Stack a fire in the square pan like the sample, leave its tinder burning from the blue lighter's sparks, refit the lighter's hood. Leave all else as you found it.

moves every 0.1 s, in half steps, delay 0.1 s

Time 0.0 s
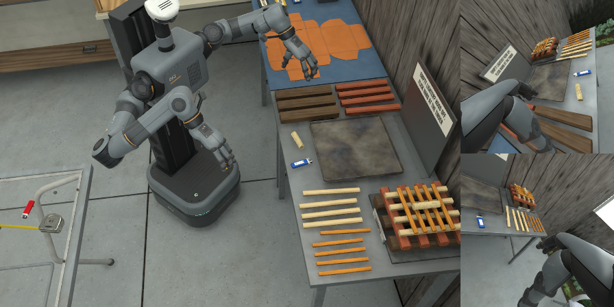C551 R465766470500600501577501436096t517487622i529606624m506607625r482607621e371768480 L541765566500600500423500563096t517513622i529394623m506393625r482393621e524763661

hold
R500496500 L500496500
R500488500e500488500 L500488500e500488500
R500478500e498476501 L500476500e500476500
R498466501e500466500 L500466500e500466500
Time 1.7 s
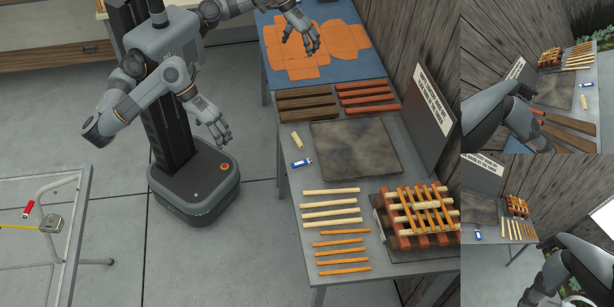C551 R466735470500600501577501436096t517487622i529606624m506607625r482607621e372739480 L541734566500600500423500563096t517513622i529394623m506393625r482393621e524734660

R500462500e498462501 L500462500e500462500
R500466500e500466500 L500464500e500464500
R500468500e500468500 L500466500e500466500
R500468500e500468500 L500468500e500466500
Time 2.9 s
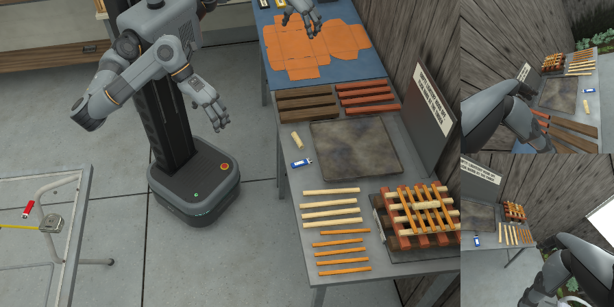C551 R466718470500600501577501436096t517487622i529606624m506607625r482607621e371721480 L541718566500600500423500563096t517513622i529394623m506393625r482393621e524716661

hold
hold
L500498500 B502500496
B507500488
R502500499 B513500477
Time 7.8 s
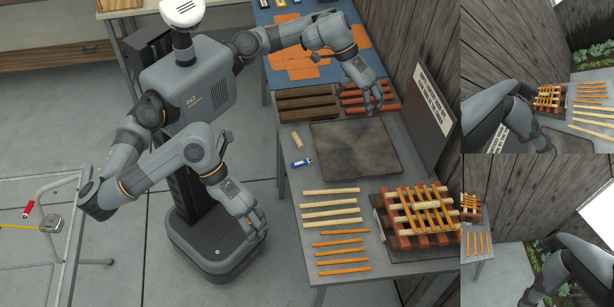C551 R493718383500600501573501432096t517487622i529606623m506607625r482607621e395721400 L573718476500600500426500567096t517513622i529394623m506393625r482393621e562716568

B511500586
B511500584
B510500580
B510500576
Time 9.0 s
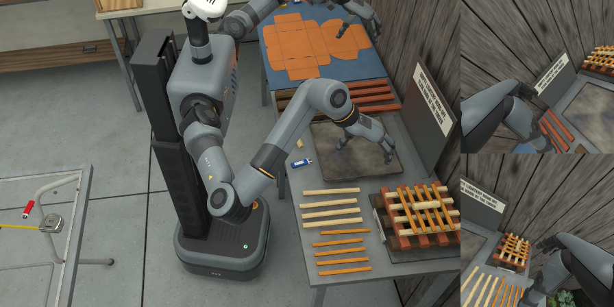C551 R569718430499600500598501482096t517487622i529606623m506607625r482607621e480721392 L587718551500600500402500518096t517513622i529394623m506393625r482393621e527716624

L498500496 B503499518
B502499510
hold
L499498498
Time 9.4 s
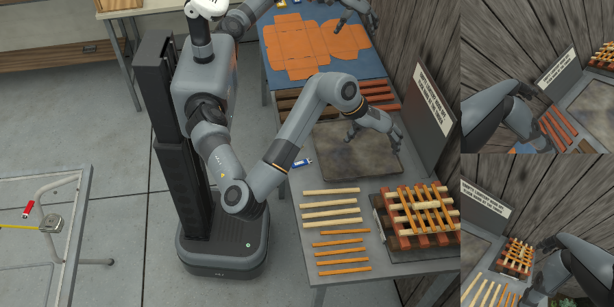C551 R574718436499600500599501487096t517487622i529606623m506607625r482607621e489721394 L586718557500600500401500513096t517513622i529394623m506393625r482393621e522716629

hold
R499500498
hold
hold
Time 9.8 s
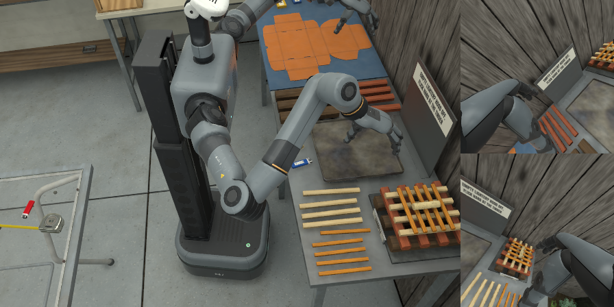C551 R574718435499600500599501487096t517487622i529606623m506607625r482607621e489721394 L587717557500600500401500513096t517513622i529394623m506393625r482393621e522716628

L500500500
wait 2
B500500500
hold
Lr501516502
Lr504543493
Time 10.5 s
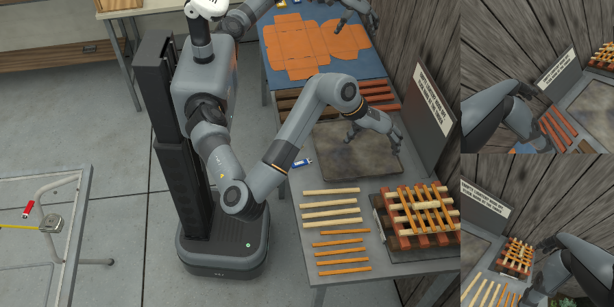C551 R574718435499600500599501486096t517487622i529606623m506607625r482607621e488721394 L587718557500600500401500513096t517513622i529394623m506393625r482394621e523716628

Lr505561466
Lr503547449
hold
hold
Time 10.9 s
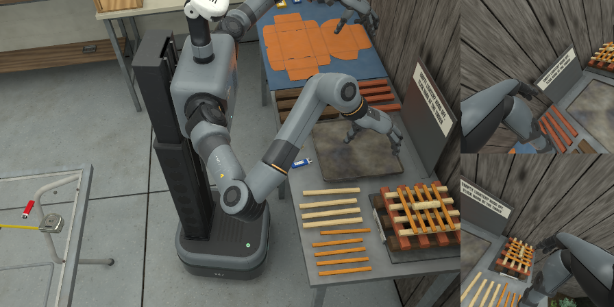C551 R574718435499600500599501486096t517487622i529606623m506607625r482607621e488721394 L587718557500600500401500513096t517513622i529394623m506393625r487459581e523716628

Lr500501493
Lr500500495
hold
Rr501485501
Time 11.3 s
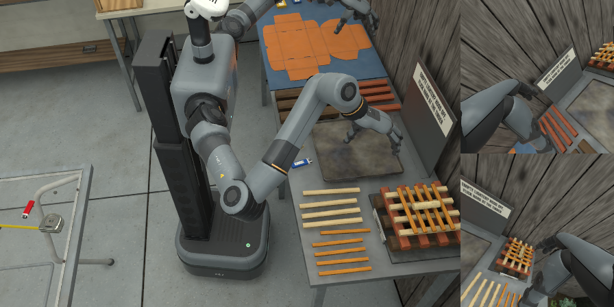C551 R574718435499600500599501486096t517487622i529606623m506607625r482607621e488721394 L587718557500600500401500513096t517513622i529394623m506393625r487460569e523716628

Rr504457493
Rr505439466
Rr503452449
hold
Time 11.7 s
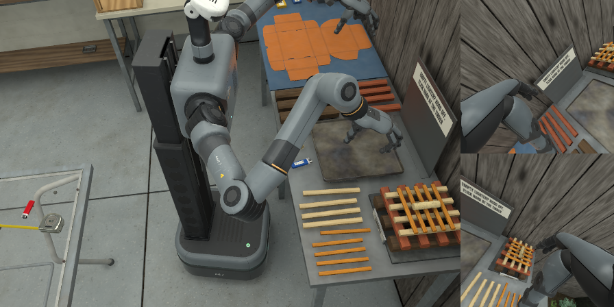C551 R574718435499600500599501486096t517487622i529606623m506607625r486561611e488721394 L587718557500600500401500513096t517513622i529394623m506393625r487460567e523716628

hold
Rr500499494
R500502500t500501501i500499501m500498500r500501495 Lt500498501i500501501m500502500
R495520504500488500500t500507502i499493501m500493500 L493516508500508500500t500493502i499507501m500507500
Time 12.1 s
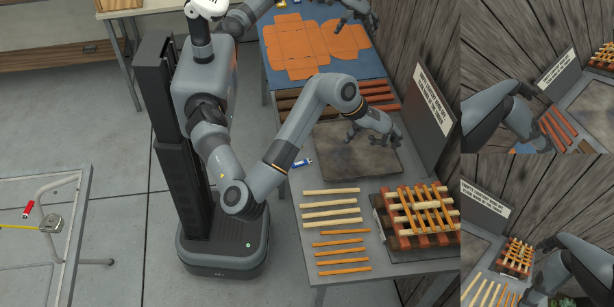C551 R574718435499600500599501486096t517487622i529606624m506607625r487539570e488721394 L587718557500600500401500513096t517513622i529394624m506393625r487460567e523716628

R490546507500472500500t500511502i499489501m500488500 L484536514500516500500t500489502i499511501m500512500
R485566511500462500500t500510501i499486500m500488500 L475556522500526500500t500489501i499514501m500512500
R484576514500456500500t500511500i499488500m500488500 L468568530500532500500t500488500i499512500m500512500e409498551
R484580514500454500500t500510500i499488500m500488500 L466574531500534500500t500490500i499511500m500512500e400486546
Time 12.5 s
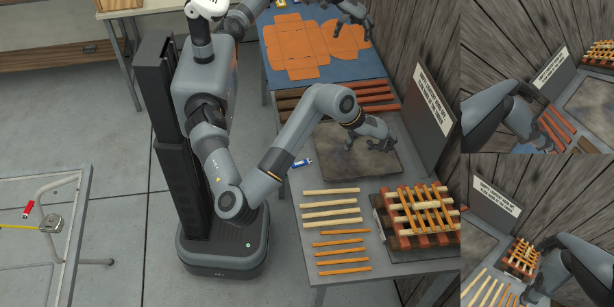C551 R572727436499600500600501504081t517497624i528594625m506596625r487540567e483726393 L584725559500600500403500524080t517502624i528406625m506404625r487460567e515718633

R484576512500456500500t500511500i499487500m500488500 L466572527500534500500t500490500i500504500m500510500e423522533
R487572510500458500500t500512500i499488500m500488500e480526500 L470572525500534500500t500496500i500504500m500505500e456580518
R488576512500456500500t500510500i499488500m500488500e475540503 L470578531499536503500t500497500i500503500m500503500e463606510
R484590514500448500500t500510500i499488500m500488500 L466590540499540503500t500501500i500500499m500501500
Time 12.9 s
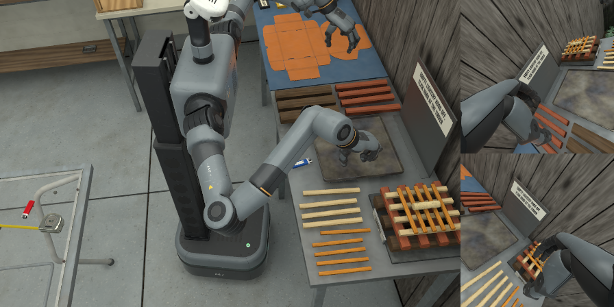C551 R569743439499600500593500536052t517510624i526578625m506581625r487540567e476734391 L577740565501600500413501548058t517491624i527415625m506417625r487460567e499724641

R481600515500442500500t500509500i500495500m500489500 L458600543500546500500t500493500i500503500m500505500r500500498
R479606516500440500500t500510500i500496500m500495500 L453606541502548499500t500498500i500501500m500501500r500499500
R479604516500440500500t500501500i500497500 L453604541503548501500t500494499i500504500m500503499r500500499
R481604515500440500500t501510498i499492499m500494498r500500498 L455606541501550502500t500501500i500499500m500498500r500500501
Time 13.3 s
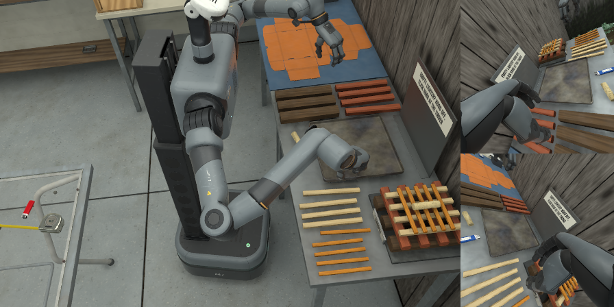C551 R565764443500600500571500571029t517522624i525568625m506567625r487540567e471745393 L568761574501600499433501574052t517487624i527418625m506420625r487460566e485745641

R482606517500438500500t500504500i500499500m500499500r500500501 L458606542501550502500i500499500
R482606517500438500500t500508498i500498499m500497499r500500499 L458604542503550501500
R481604515498440501500t499500501i500503501m500502501r500500501 L457602540502548499500
R479602516498440501500i500502500 L458598537500546500500
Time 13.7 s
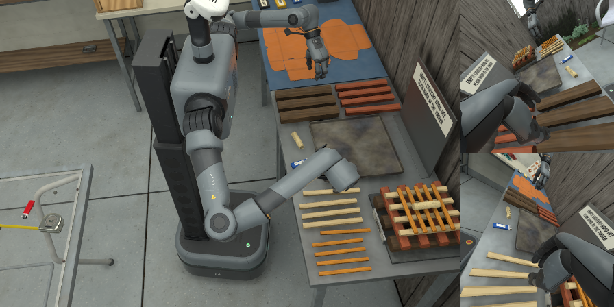C551 R561787446499600501532499595019t517529623i525564624m506565624r487540566e473754397 L559783583500600500464500593053t517488624i527418625m506418625r487460567e473755639

R483594515499446498500 L464586532500540500500
R490576511499464498500t500499500i500501500 L479566521502526499500
R494550505500482500500 L489544509503512501500
R496522502500492500500 L496520502
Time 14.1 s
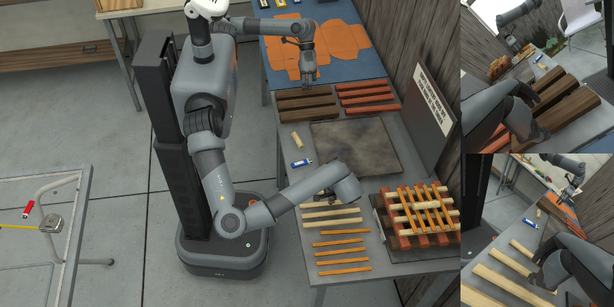C551 R557807449500600500496500600022t517528624i525566624m506566625r487540567e477760401 L551802589500600500491500600053t517488624i527418625m506418625r487460567e467758637

R499506498
L500498500
hold
hold
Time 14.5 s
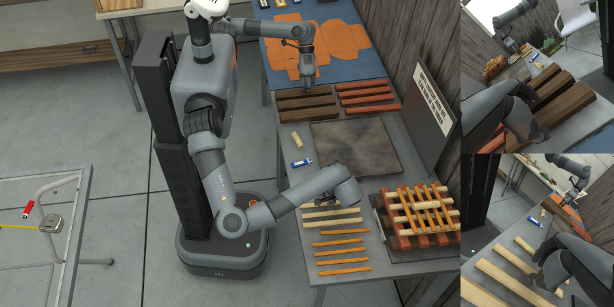C551 R557810450500600500492500600022t517528624i525566625m506566625r487540567e478761402 L551804590499600500493499600053t517488624i527418625m506418625r487460567e468758637

L503508497
L505514496499502498500
L503512497
L502508499
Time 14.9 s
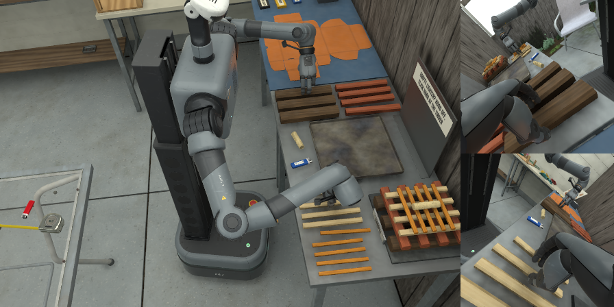C551 R557810450500600500492500600022t517528624i525566625m506566625r487540567e478761402 L551806589500600500494500600053t517488624i527418625m506418625r487460567e468758636

L500508500
L500510500
hold
hold
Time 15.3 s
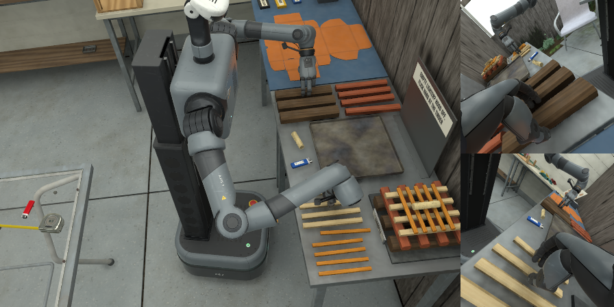C551 R557810450500600500492500600022t517528624i525566625m506566625r487540567e478761402 L551808589500600500494500600053t517488624i527418625m506418625r487460567e468759636

L499504507
L497508512
L498514514
L498518514
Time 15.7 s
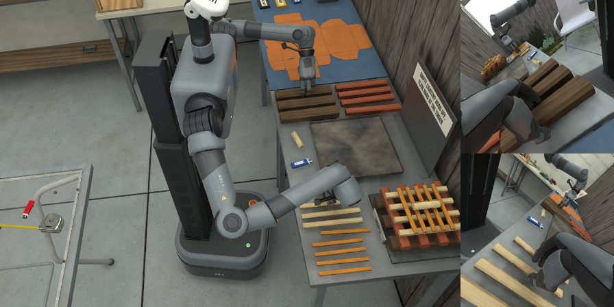C551 R557810450500600500492500600022t517528624i525566625m506566625r487540567e478761402 L551809591500600500494500600053t517488624i527418625m506418625r487460567e468759636

L499520512
L501522506t500498500
L502514499t500495500i500500501
Li500499500
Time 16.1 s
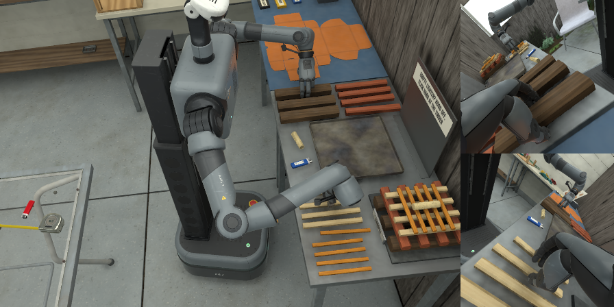C551 R557810450500600500492500600022t517528624i525566625m506566625r487540567e478761402 L551813592500600500494500600053t517487624i527417625m506418625r487460567e467760636

Lt500496500i500499500
L501500497t500496500m500499500
L501500497t500496500
Lm500499500
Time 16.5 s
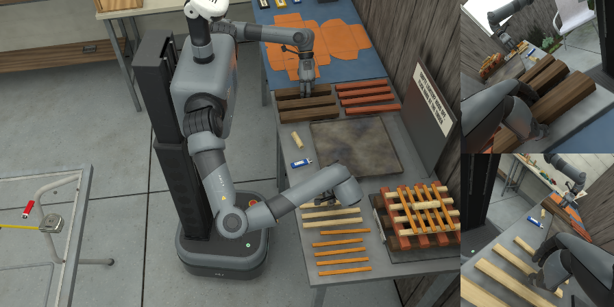C551 R557810450500600500492500600022t517528624i525566625m506566625r487540567e478761402 L551814592500600500494500600048t517482624i527416625m506418625r487460567e467760635

L500494500t500499499i500501500m500502500
L500486500t500493498i500504499m500505499r500500498
L499470498t500486497i499508499m500508498r500500497
L499456498t501484496i499508499m500508498r500500497
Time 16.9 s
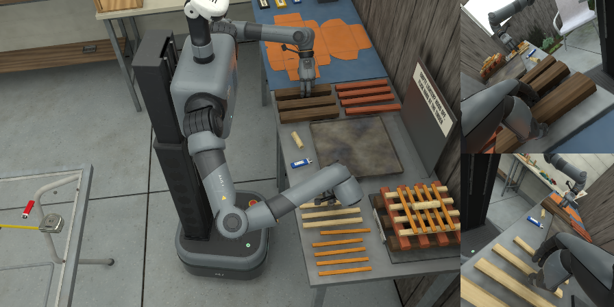C551 R557810450500600500492500600022t517528624i525566625m506566625r487540567e478761402 L551810592500600500494500600041t517478623i527420624m506420624r487460565e467759636

L501446497t501487497r500500497
L505444491t501491499i500506500m500506500r500500497
L518456472t500494500i500506500m500506500r500500497
L524476462t499514503i500502501m500500502r500500504
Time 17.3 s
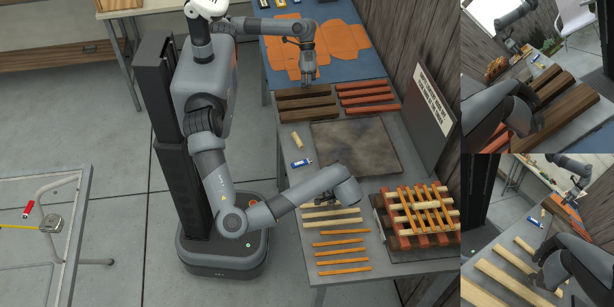C551 R557810450500600500492500600022t517528624i525566625m506566625r487540567e478761402 L553799589500600500494500600016t518462620i526429624m506430623r487460561e470757637

L516492477i500499501
L504500494
hold
L496500506t500505501i500497500m500497500r500500501
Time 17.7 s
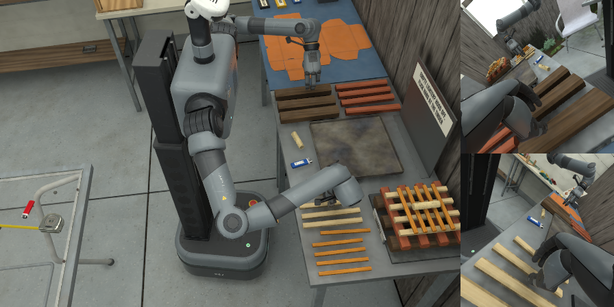C551 R557810449500600500492500600022t517528624i525566625m506566625r487540567e478761402 L555799586500600500494500600033t517477623i526428625m506428625r487460566e473757637

L492502517t500509501i501492500m500491500
L486506533500498500500t500514500i501487500m500487500
L480512547t500517500i502484500m500484500
L477516550502498499500t500518500i502483500m500483500
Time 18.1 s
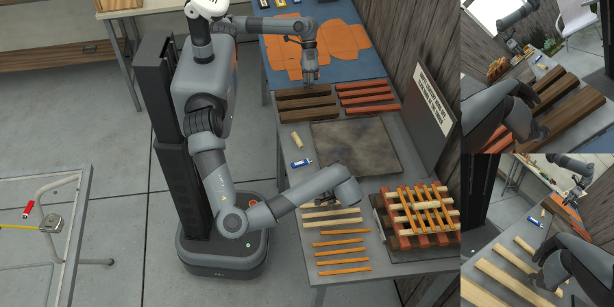C551 R557810449500600500492500600022t517528624i525566625m506566625r487540567e478761402 L552800592500600500493500600060t517491624i527415625m506415625r487460567e468757637

L484522536t500517500i502483500m500482500
L490522518t500516498i501488499m500484500
L498514505i501493499
Li500496499
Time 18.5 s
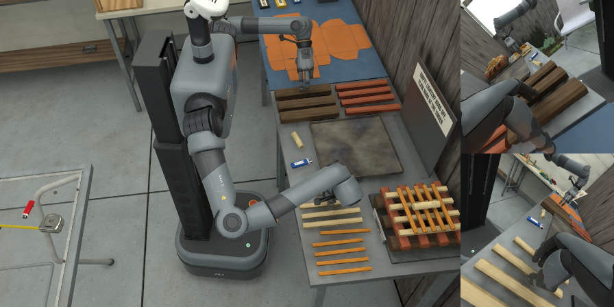C551 R557810450500600500492500600022t517528624i525566625m506566625r487540567e478761402 L550804597501600501492500600096t517510623i529398625m506396625r487460567e464757637

L500500500500500500500
hold
hold
hold
hold
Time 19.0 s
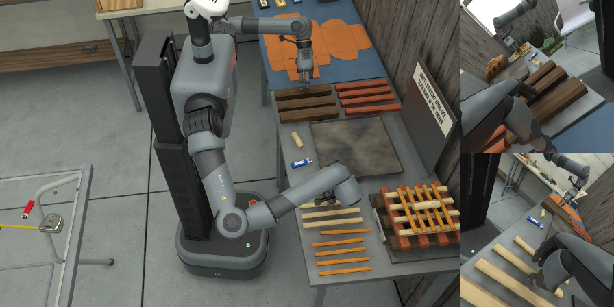C551 R557810450500600500492500600022t517528624i525566625m506566625r487540567e478761402 L550804598501600501492499600096t517513622i529394623m506393625r487460567e464757637

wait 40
L502522499
L504544500
L504554500
L503550501
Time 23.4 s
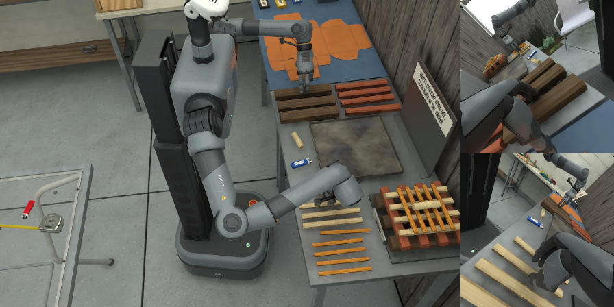C551 R557810450500600500492500600022t517528624i525566625m506566625r487540567e478761402 L550810598500600501492499600096t517513622i529394623m506393625r487460567e465759636

L500536500
L500518500
L500508500
Li500502501
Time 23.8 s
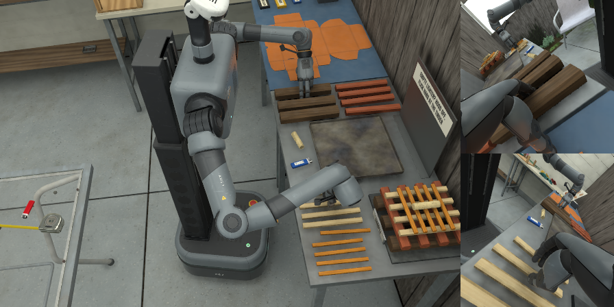C551 R557810450500600500492500600022t517528624i525566625m506566625r487540567e478761402 L550816597500600500492500600096t517513622i529393623m506393625r487460567e465761635

hold
hold
hold
hold
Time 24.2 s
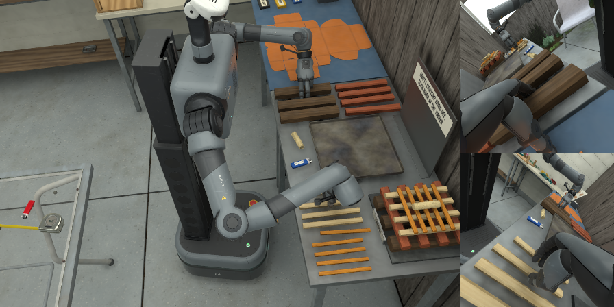C551 R557810450500600500492500600022t517528624i525566625m506566625r487540567e478761402 L551817597501600501492500600096t517513622i529394623m506393625r487460567e465761635

hold
hold
Li500499500
hold
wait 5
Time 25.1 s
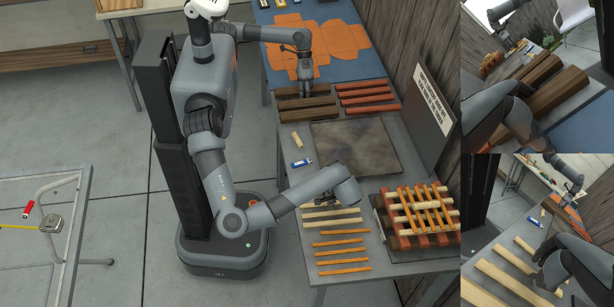C551 R557810450500600500492500600022t517528624i525566625m506566625r487540567e478761402 L551817597501600501492500600096t517513622i529395624m506393625r487460567e465761635

hold
hold
hold
hold
Lr500499500
hold
hold
hold
hold
Lr500501500
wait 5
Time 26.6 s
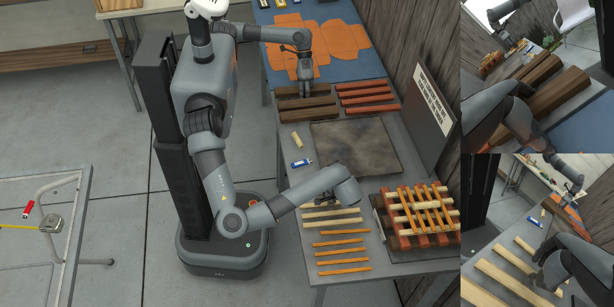C551 R557810450500600500492500600022t517528624i525566625m506566625r487540567e478761402 L551817597501600501492499600096t517513622i529395624m506393625r487460567e465761635

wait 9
Lr500499500
hold
L499500503
L499500507499498503500
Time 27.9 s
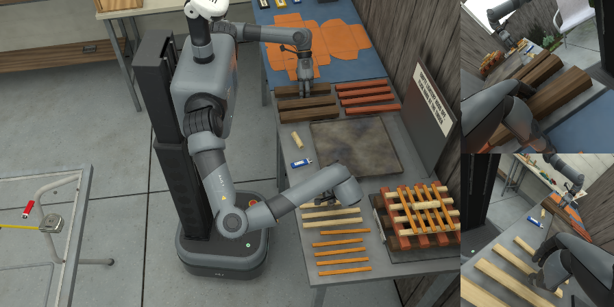C551 R557810450500600500492500600022t517528624i525566625m506566625r487540567e478761402 L551817597501600501492500600096t517513622i529395624m506393625r487459567e465761635

L499500512
L500500513r500501500
L498500510t500489502i500503501m500504500
L499500503t500484502i500501501m500510500
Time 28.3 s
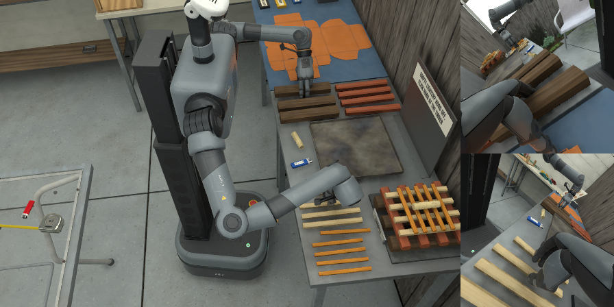C551 R557810450500600500492500600022t517528624i525566625m506566625r487540567e478761402 L550817600499600500491500600096t517511622i529395624m506394625r487460567e465760635

L500498496t500484501m500511500
L501498493t500488500m500511500
L500498491t500489500i500499500m500511500
L500498491t500487500m500511500
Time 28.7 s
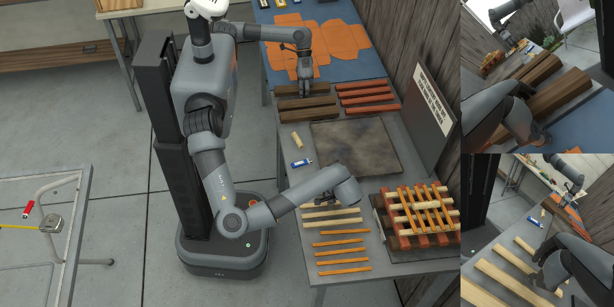C551 R557810450500600500492500600022t517528624i525566625m506566625r487540567e478761402 L550816599499600500491500600073t517492624i529396624m506409625r487460567e465760635

L500498491t500489500m500512500
L501498493t500492500m500498500
L501498493i500499500
L500498491
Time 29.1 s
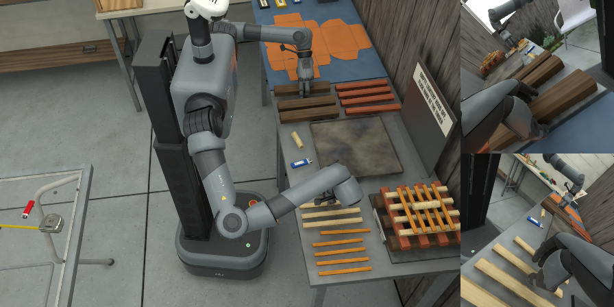C551 R557810450500600500492500600022t517528624i525566625m506566625r487540567e478761402 L550816597499600500491500600060t517481624i529396624m506414625r487460567e465761635

L500498491
L500498491i500502500m500503499
L500498491t500493498i500504501m500507499r500500498
L500498491t501486497i500507502m500510499r500500497
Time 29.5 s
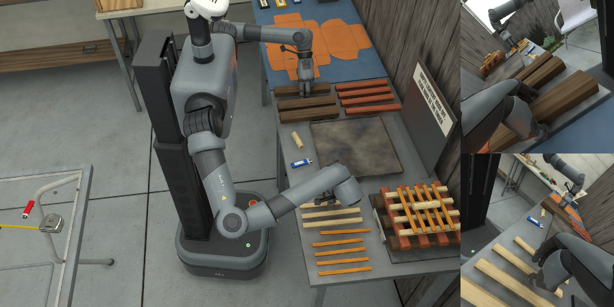C551 R557810450500600500492500600022t517528624i525566625m506566625r487540567e478761402 L551816595499600500491500600056t517480624i528401626m506413624r487460566e466761635

L500496491t501485497i500505501m500508499r500500497
L501496493t501487497i500505501m500508499r500500497
L501496493m500510499r500500497
L500496491r500500497
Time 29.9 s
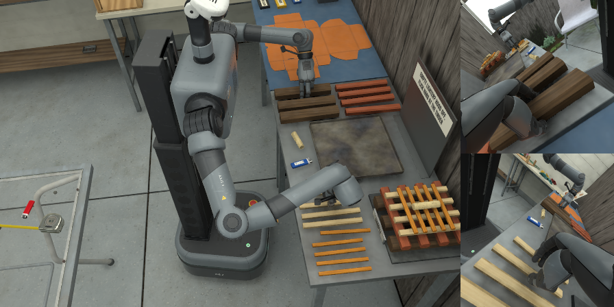C551 R557810450500600500492500600022t517528624i525566625m506566625r487540567e478761402 L551815594499600500491500600045t518473622i528409628m506415624r487460563e466761635

L500496491t500489497m500511498r500500497
L501496493i500500499r500500497
L501498493t500488497
L500498496
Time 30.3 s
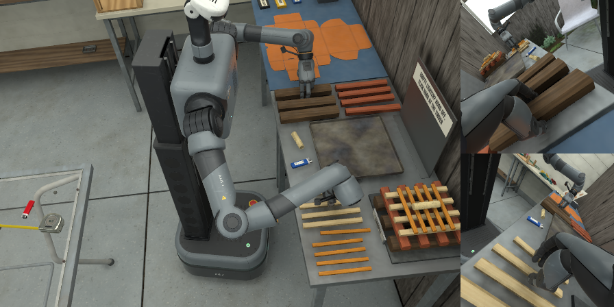C551 R557810450500600500492500600022t517528624i525566625m506566625r487540567e478761402 L551815592499600500491500600044t517474623i527410628m506416624r487460559e467761635

L499496498i501498499r500499499
L500490500
L500480500
L500464500i501498499r500499499
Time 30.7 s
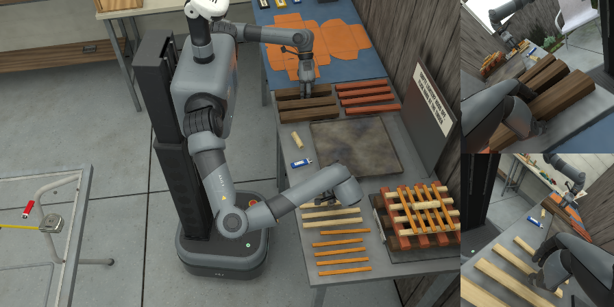C551 R557810450500600500492500600022t517528624i525566625m506566625r487540567e478761402 L551813592500600500491500600044t517474623i527411628m506416624r487459558e467761635

L499450498
L500442496
L509446485
L523460463
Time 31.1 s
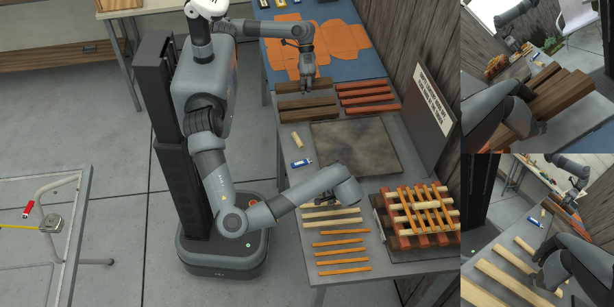C551 R557810450500600500492500600022t517528624i525566625m506566625r487540567e478761402 L552802590500600500491500600044t517474623i527411628m506416624r487458557e468758636

L539476440
L552488417
L560492402
L565492397
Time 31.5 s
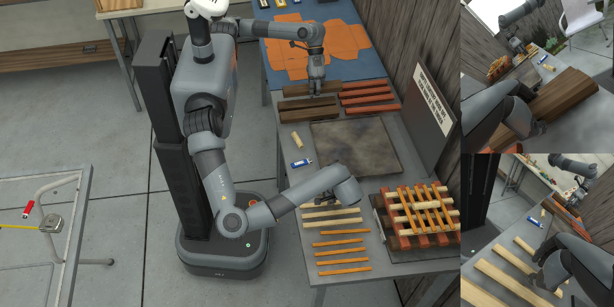C551 R557810450500600500492500600022t517528624i525566625m506566625r487540567e478761402 L562799574499600501491499600044t517474623i527411628m506416624r487458557e484760635

L564490396
L562490396
L562492396
L563492394
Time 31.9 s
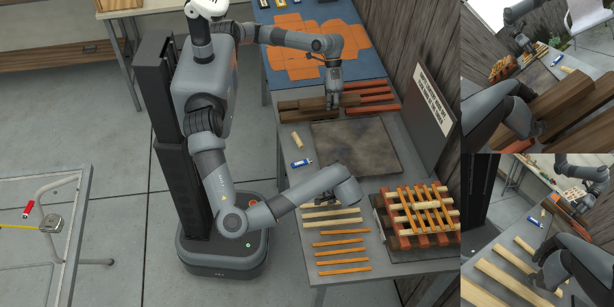C551 R557810450500600500492500600022t517528624i525566625m506566625r487540567e478761402 L574797555499600501491499600044t517474623i527411628m506416624r487458557e500763628

L562492395499502498500
L560492400
L551498415
L533512443
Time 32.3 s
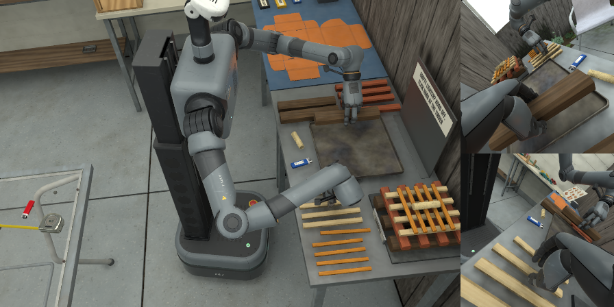C551 R557810449500600500492500600022t517528624i525566625m506566625r487540567e478761402 L588796531499600501492499600044t517474623i527411628m506416624r487458557e522765610

L515522471
hold
L500502500
hold
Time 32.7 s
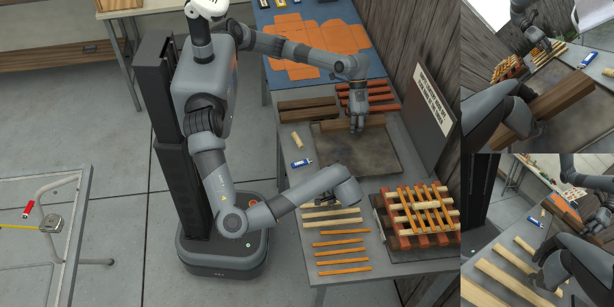C551 R557810450500600500492500600022t517528624i525566625m506566625r487540567e478761402 L590799527499600501492499600044t517474623i527411628m506416624r487458557e524766607

hold
R499478507t500496500i500504500m500504500 L495506509498496501500i501497498r500499499
R499458522t500490500i501509500m500510500 L492516517497494503500
R500458562t500486500i501514500m500514500 L493524514
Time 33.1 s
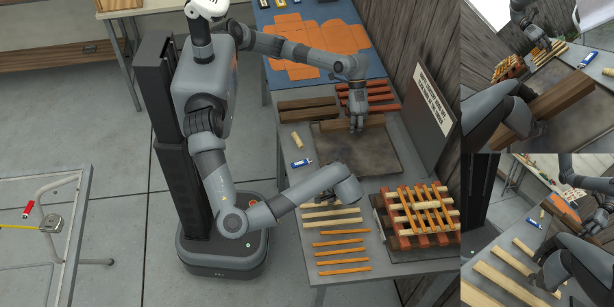C551 R557806452500600500492500600030t517524624i526570625m506570625r487540567e479760402 L589801529498600500490500599044t517474623i527410628m506416624r486457556e522767608

R500470599500502500500t500488500i501512500m500512500 L496526506
R502480618 L500528500t500489498i501497499
R501484623503502501500 L502526499
R501484621 L500522500
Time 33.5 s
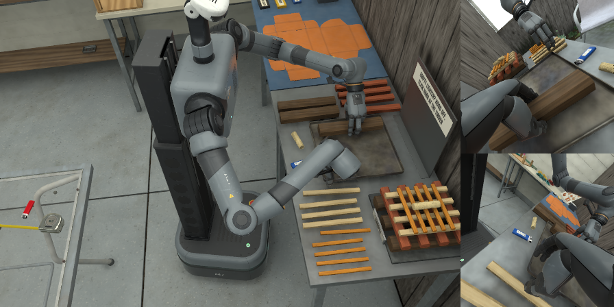C551 R557800475499600500493499600053t517512624i527582625m506582625r487540567e487764407 L589807530498600499489500599045t517475623i527410628m506416624r486457556e521769608

R499484613 L497516499t500491498i501495499m500507499
R499488589 L498510501t500497499i500499500m500502500
R498492558 L500504500t500501500m500499500
R497496528 L500502496
